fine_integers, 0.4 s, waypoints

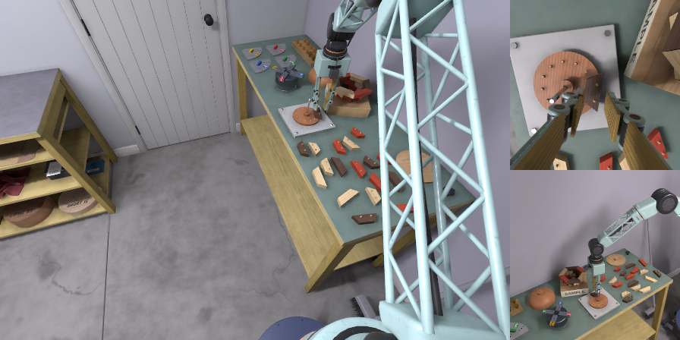R 1024 -8 96, 2 0 -100, 13 -99 1, 34. Base. Camera 55 217 795, 62 6 -79, 9 -100 0
102362,-792,9612,31301,2122,233,3439,0,0,0

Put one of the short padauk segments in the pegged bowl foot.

92946,-11128,10905,30994,4964,70,4037,1,10,-3
